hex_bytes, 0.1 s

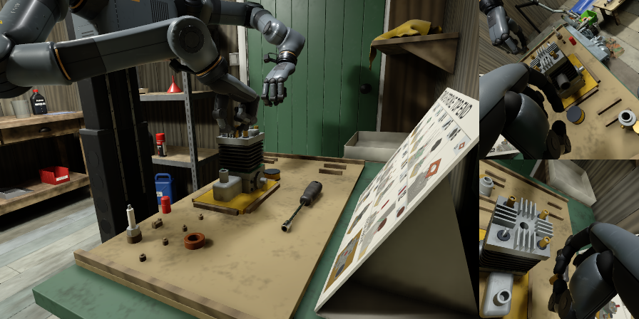R -9 116 638, 1 100 -1, 84 0 55, 0, tips 17 34 107, 25 56 109, 6 45 64, -13 42 57. L 106 86 927, 0 100 0, 50 0 86, 2, tips 18 -33 107, 25 -60 109, 6 -43 75, -13 -40 67. Base. Camera 301, -1 26 96, 100 5 0

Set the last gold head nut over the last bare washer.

9178657DB7FC808774FE7800800800800800800800800800800800800800800800800800800F90800800800800800800800800800800800800800800800
